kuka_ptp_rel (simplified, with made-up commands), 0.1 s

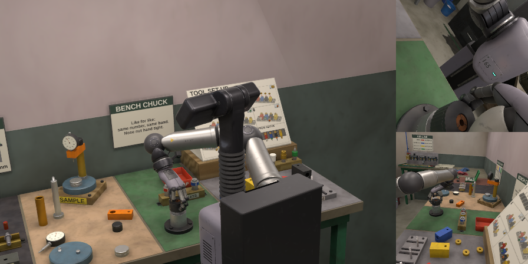R joints 117 23 73 88 147 105 60, 384 -21 84, 0 1 -100, -100 -6 0, 44, tips 14 11 105, 21 67 105, 5 67 105, -8 34 50. Torso joints 634. Base. Camera -962 700 867, 81 -48 -34, -53 -85 -4

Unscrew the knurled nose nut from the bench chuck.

PTP_REL {A1 2.24, A2 -2.44, A3 -1.69, A4 0.87, A5 -2.87, A6 1.84, A7 -10.98}
GRIP(29.0)
SET_thumb({thumb_x -0.3, thumb_y -4.2, thumb_z 2.0})
SET_index({index_x 0.0, index_y 1.0, index_z 1.0})
SET_middle({middle_x 0.2, middle_y 1.1, middle_z 1.1})
SET_ring({ring_x 0.0, ring_y 1.0, ring_z -1.2})
